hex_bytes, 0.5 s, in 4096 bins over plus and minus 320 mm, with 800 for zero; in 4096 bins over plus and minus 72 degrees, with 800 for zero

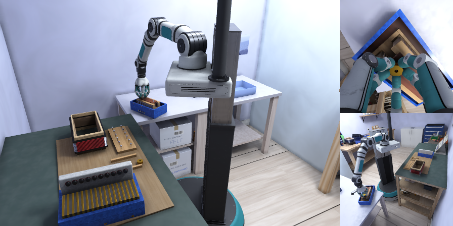R -211 734 1791, 0 100 0, 70 0 -71, 21, tips 0 -18 145, 17 -6 146, 11 15 146, -11 16 146, -19 -6 146. Base. Camera 1510, 0 44 90, 100 1 0

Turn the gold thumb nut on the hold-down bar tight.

7FF8027FE800800800D028007E48018207F18038168198027EC81A8027E17F6803800800800
